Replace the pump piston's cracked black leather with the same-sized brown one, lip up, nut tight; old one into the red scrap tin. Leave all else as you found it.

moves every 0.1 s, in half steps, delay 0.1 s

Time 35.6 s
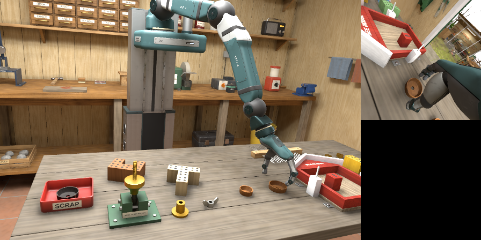C516 R587598448500600500567500426072t515503625i521591626m504590625e533471502

R500502500
hold
hold
hold
R505498492
R510498486
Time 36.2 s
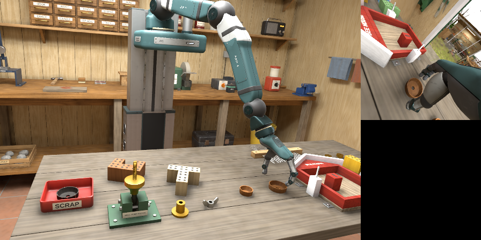C516 R587598448500600500567500426072t515503625i521591626m504590625e533471502

R508500487
R506500494
hold
hold
hold
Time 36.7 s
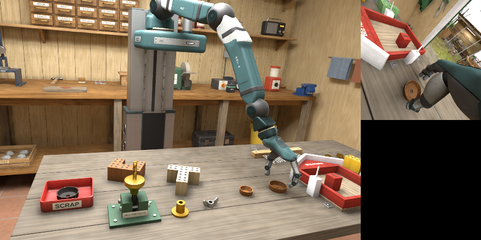C516 R589598446500600500567500426072t515503625i521591626m504590625e533473502

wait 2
R499514498t500499500i500501500m500501500
R499530498
R500538500
R500532500
R500518500
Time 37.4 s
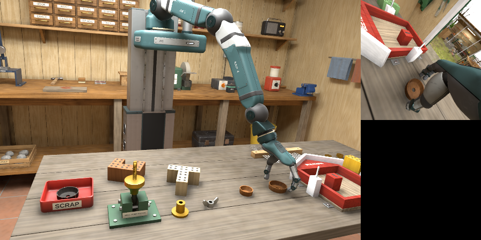C516 R589603446500600500567500426073t515503625i521591626m504591625e532479503

hold
R500500500
hold
Rt500504500i500496500m500494500
Rt500510500i500490500m500488500
Rt500510500i500490500m500488500
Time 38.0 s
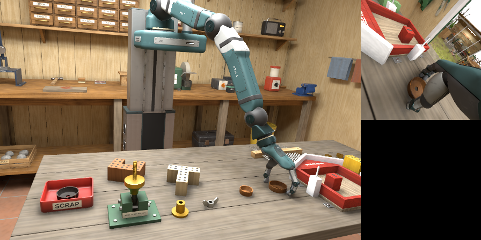C516 R589606446500600500567500426069t515505625i521589626m504588625e532482503

Rt500510500i500490500m500488500
Rt500510500i500489500m500495500
Rt500501500i500500499m500500499
Rt500507499i500500499m500499499
Rt501512498i500496499m500497499
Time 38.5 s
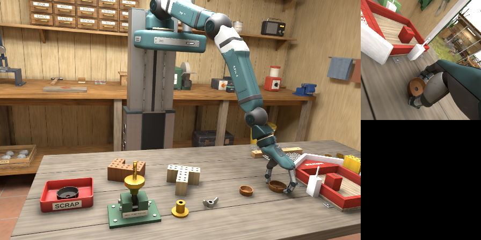C516 R589605446500600500567500426052t515511625i521579625m504579625e532482503

R497498499
R491480497500502500500t500512499i500490499m500492499
R480460491500504500500t500512499m500491499
R455444482500508500500
R428444473500514500500t500514498i499493499
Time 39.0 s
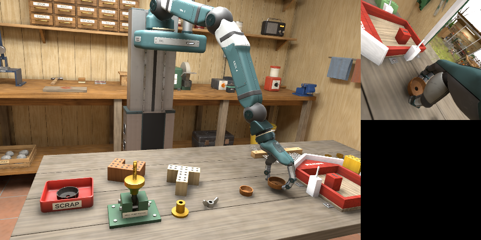C516 R586600445500600500566500425048t515513624i521577625m504577625e532476502

R411446465500516500500
R405450464501518502500
R404454462501518502500
R402456463500518500500
R401458461500518500500
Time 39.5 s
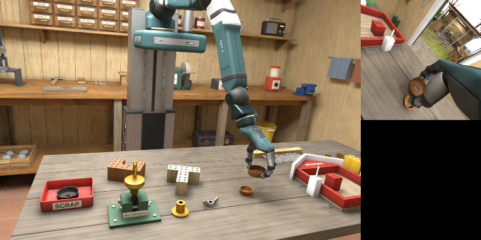C516 R561586435500600500552500415048t515514624i521577625m504577625e521456492

R400460460501520502500
R398462461501520502500
R400462463501520502500
R398462461500520500500
R398464461500520500500
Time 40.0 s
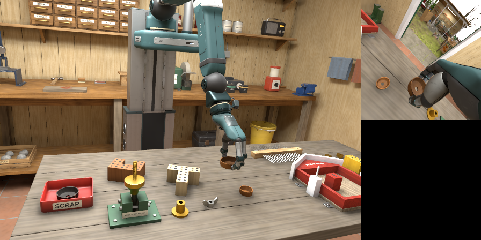C516 R539577426500600500538500408047t515514624i521577625m504577625e511447488

R398466461500520500500
R397466462501518502500
R397468462501518502500
R396468460500520500500
R396472460500520500500
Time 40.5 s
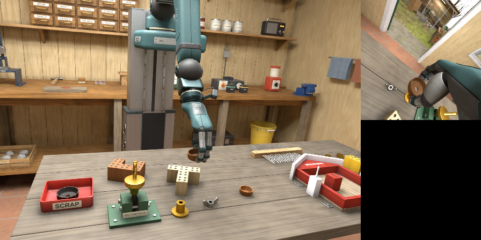C516 R514568416500600500522500402047t515514624i521577625m504577625e496439485

R396472460500520500500
R394474461500518500500
R396476460498518501500
R398484464500518500500
R404492467500516500500
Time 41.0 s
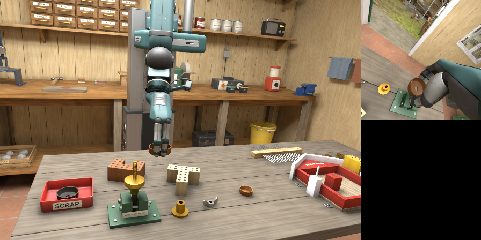C516 R486562404500600500503500400047t515514624i521577625m504577625e479437483

R430508476500512500500
R460520486
R481516493
hold
hold
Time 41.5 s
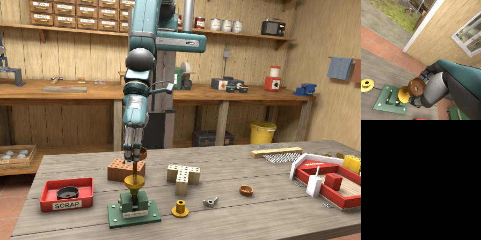C516 R476564400500600500497500400047t515514624i521577625m504577625e474441482

R498500501500500500500
R500502500
R502506499
R502512499
R502514499
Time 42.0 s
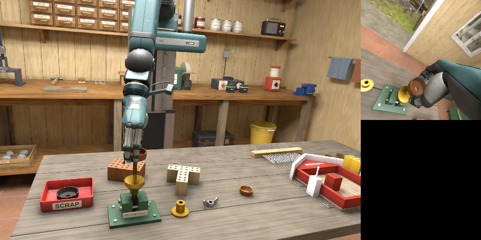C516 R476565400500600500497500400047t515514624i521577625m504577625e474441482

R500516500
R500524500
R501536502
R501546502
R500548500
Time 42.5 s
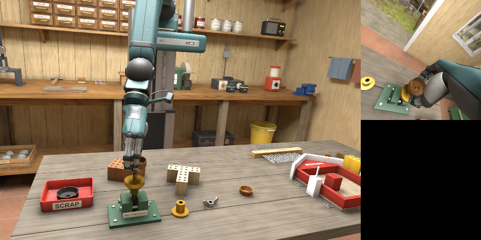C516 R476572400500600500498500400047t515514624i521577625m504577625e474446481

R500542500
R500532500
R500516500
hold
hold
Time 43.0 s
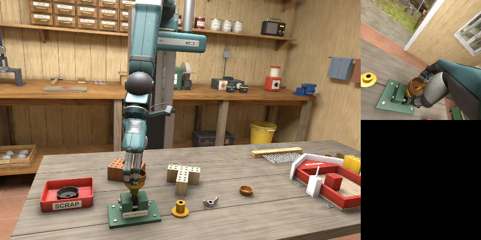C516 R476579400500600500498500400047t515514624i521577625m504577625e474455480

Rt500510499i500495500m500495499
R500498500t500503500i500498500m500498500
Rt500499500i500501500m500501500
R500496500t500497500i500503500m500503500
R500482500t500496500i500505500m500505500
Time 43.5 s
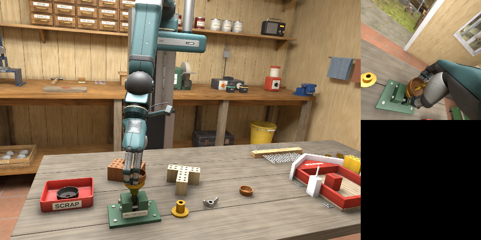C516 R476579400500600500498500400051t515512624i521578625m504578626e474455480

R506468501t500490500i500511500m500512500
R524470504500496500500t500492500i500509500m500509500
R545488507500492500500t500497500i500505500
R568510509500488500500
R583528511500486500500
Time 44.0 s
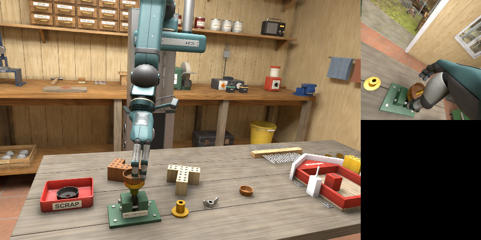C516 R482575401500600500501500400070t515504624i521589625m504589626e477450480

R590540513500484500500
R587548513500484500500
R577558512500486500500
R568564509499490498500
R545558507499494498500
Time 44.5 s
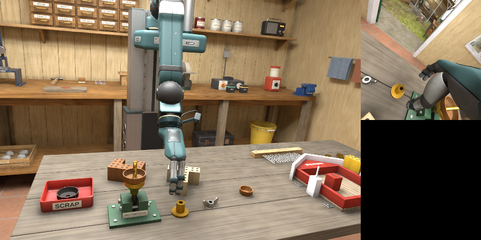C516 R502586405500600500514500401069t515504624i521589625m504589626e487458480

R525548505500496500500
R508526502
R503512501
hold
hold
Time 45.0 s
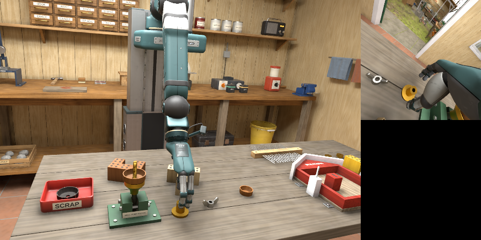C516 R507595405500600500517500401069t515504624i521589625m504589626e491469481

hold
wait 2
R501514502t500512500i500488500m500488500
R501530502
R499538503t500511500i500489500m500488500
R500532500t500503500i500495500
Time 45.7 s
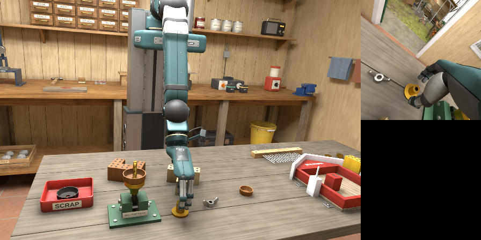C516 R507599406500600500517500401049t515514625i521578626m504578626e491472481

R499518498t500502500i500496500m500496500
Rt500503500
R500500500t501500500i500499500
Rt500504499i500497499m500498499
Rt500506500i500494500m500493500
R500500500t500512500i500488500m500488500
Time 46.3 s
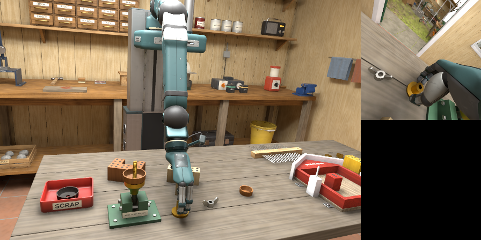C516 R507602406500600500517500401039t515518624i521573625m504573625e490477482

Rt500511500i500489500m500488500
Rt500511500i500494500m500494500
Rt500499500i500498500m500499499
Rt500504498i500497499m500498498
Rt500509497i500494498m500495498
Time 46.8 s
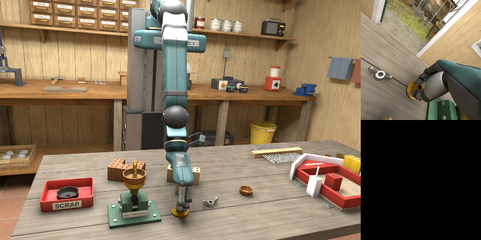C516 R507602405500600500517500401018t515529625i521562626m504563626e490476482

Rt501513496i500492497
R500496500t501510497i500495498
R498476501t500508498
R497450499m501495498
R492420498500502500500t500508498
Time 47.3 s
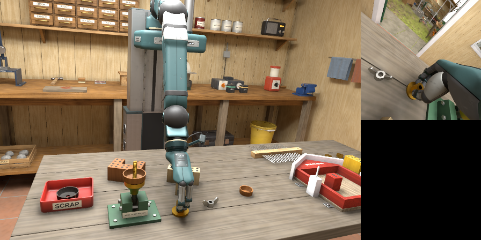C516 R507601406500600500517500401016t516530624i521560625m504562626e490475482

R484404498
R473398496500504500500t500509498i499495499
R462402493500506500500t500511497i499494498m500494498
R450408492500510500500t500512497i499493498
R440414491502510499500
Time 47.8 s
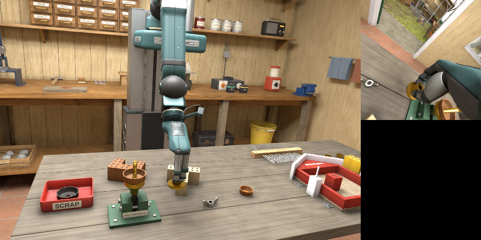C516 R502578405500600499514500401016t516530624i521560625m504562626e488452481

R430422491502512499500
R421434489500514500500
R416450488500514500500
R419468488501514502500
R441494493501510502500
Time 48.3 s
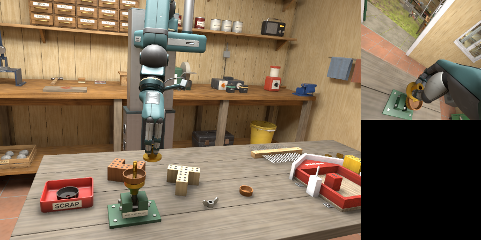C516 R485560402500600499502499400016t516530624i521560625m504562626e479437483

R466512496500506500500
R486514500
R496506500
hold
hold
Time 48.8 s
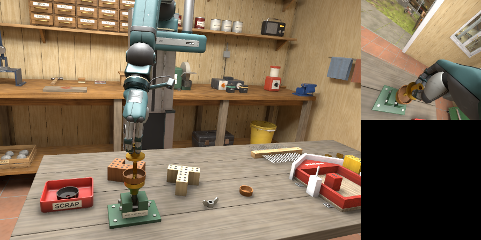C516 R476561401500600500497500400016t516530624i521560625m504562626e474438483

R499504498
R501512497
R501514497
R500514500
R500522500
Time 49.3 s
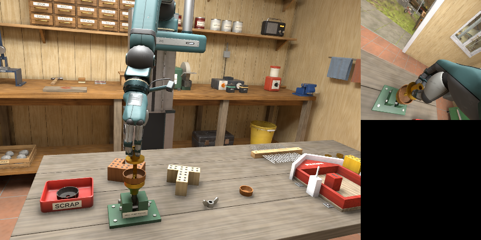C516 R476563400500600500497500400016t516530624i521560625m504562626e474440482

R500532500
R500540500
R500544500
R500538500
R500528500
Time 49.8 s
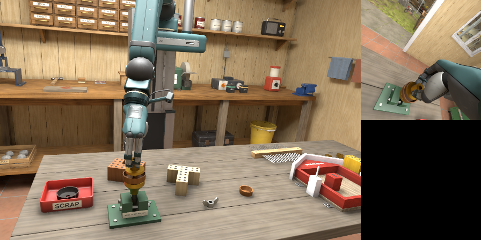C516 R476571400500600500497500400016t516530624i521560625m504562626e474447481

R500514500
hold
hold
Rt500506498i500497499m500497499
R498500501t500499500i500499500m500499500
Rt500498500i500502500m500502500
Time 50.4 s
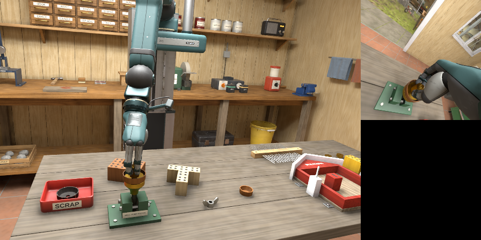C516 R476575400500600500497500400017t516529624i521560625m504561626e474450480

R500496500t500496500i500504500m500505500
R501480502t499490500i500513500m500513500
R507462503500498500500t499488500i500516500m500514500
R529464508500494500500t500493500i500512500
R555480515500490500500i500505500
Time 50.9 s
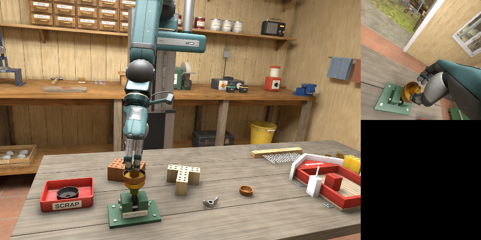C516 R477570401500600500498500400042t515518624i521574625m504575626e475447481

R580502520500486500500
R592520524500484500500
R596532526502484499500
R594538527500484500500
R593544526500482500500
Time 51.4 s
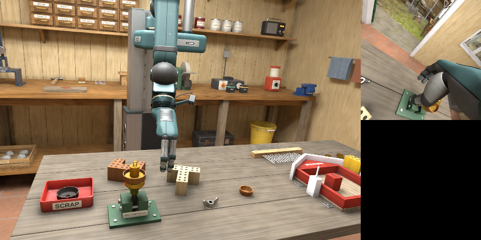C516 R498573407500600500511500401045t515517624i521577625m504577626e484445481

R592546524500482500500
R590550525500484500500
R587556524500484500500
R582560523500486500500
R575564520499488498500
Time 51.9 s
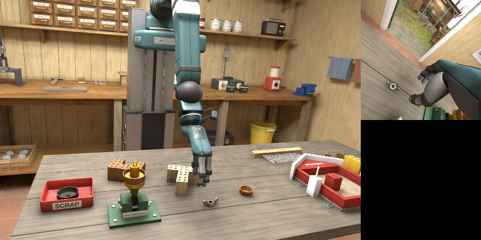C516 R520586413499600500526500403045t515517624i521577625m504577626e497455482

R552558514499492498500
R529548508500494500500
R512528504
hold
hold
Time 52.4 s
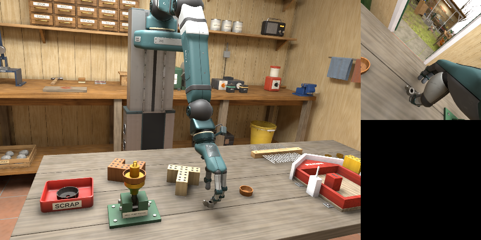C516 R529598416500600500531500405045t515517624i521577625m504577626e503469484

hold
R500500500
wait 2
R498518501t500504500i500496500m500495499
R498534501t500505500i500498500m500498499
R498542501t500503500i500497500m500497500
R498536501t500504500i500498500m500499500
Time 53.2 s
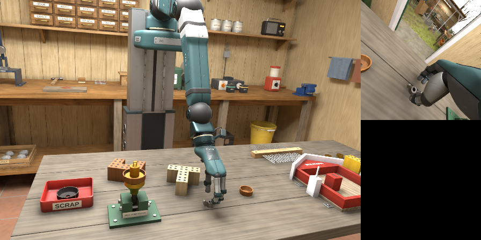C516 R529601416500600500531500405040t515520624i521574625m504574625e503472484

R498522501t500499500i500501500m500501500
R500508500t500505500i500497500m500499500
Rt500499500i500499500
hold
Rt499505500i500495500m500495500
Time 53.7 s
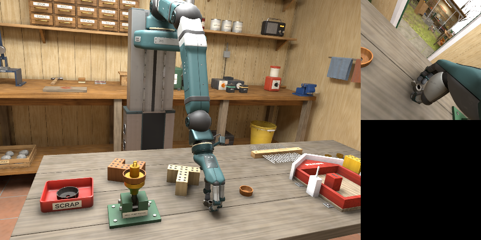C516 R529606416500600500531500405035t516522624i521572625m504573625e502478485

Rt500511500i500489500m500488500
Rt500511500i500489500m500488500
Rt500505500i500494500m500495500
Rt500504499i500498499
Rt501508497i500496498m500499499
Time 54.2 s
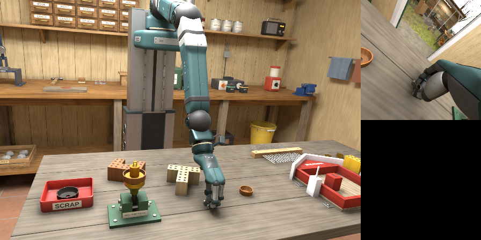C516 R529606416500600500531500405016t515532625i521562625m504562625e502478485

R497496499t501510497i500494498
R493476497500502500500t501506498i500495499
R485450495500504500500t500506499i500494499m500498499
R465430490500508500500t500507498
R443422485500510500500t501508498i499493498m500497499
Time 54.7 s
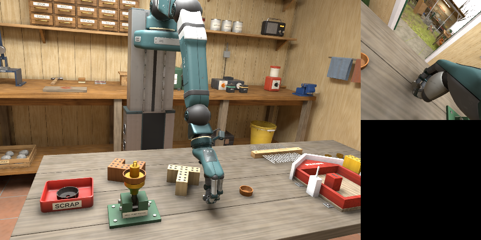C516 R527600416500600500530500404013t515533624i522561625m504562625e502472484

R429422482500514500500t501510497
R422424479500514500500t502511497i499492497
R419428478500514500500m501497499
R417430478501514502500m501496499
R414434477503516501500
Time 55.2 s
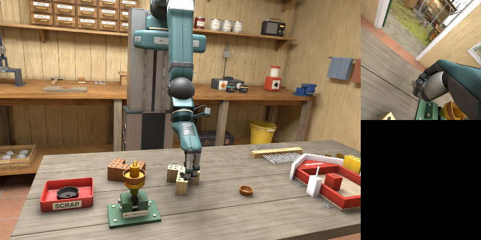C516 R509580410500600499518499402012t515534624i521561625m504562625e493453481

R412436474502516499500
R410440475500516500500
R408446476500516500500
R408456476500516500500
R415468476500514500500
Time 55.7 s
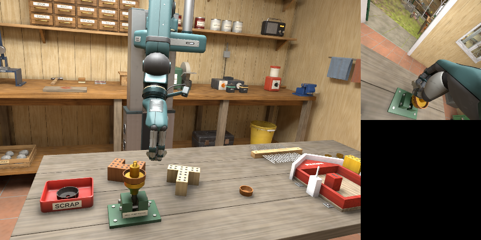C516 R487565404500600500503500400012t515534624i521561625m504561625e481440482

R440494484500510500500
R467514493
R486518497
hold
R497502499500500500500
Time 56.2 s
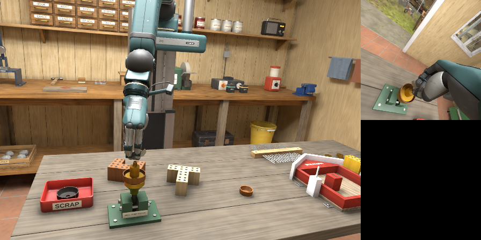C516 R476565400500600500497500400012t515534624i521561625m504561625e474441482

R498500501
hold
hold
R501506502
R501512502
R501512502
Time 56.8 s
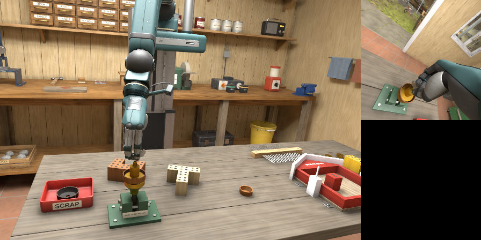C516 R476565401500600500497500400012t515534624i521561625m504561625e474442482

R503510501
R500508500
R500508500
R500506500
R500508500
